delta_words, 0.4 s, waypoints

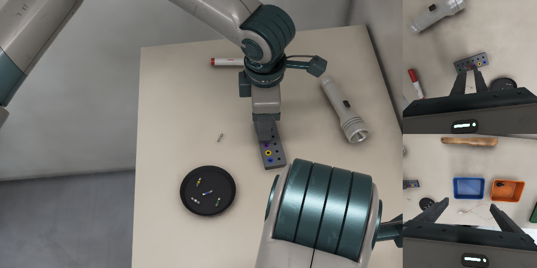R 56 589 141, 0 100 0, -3 0 -100, 128. L 46 778 519, 0 100 0, -3 0 -100, 22. Camera 1681, -8 83 55, 99 10 0

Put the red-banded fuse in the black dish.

R right 0 tipaway 0 L right 2 down 20 away 1
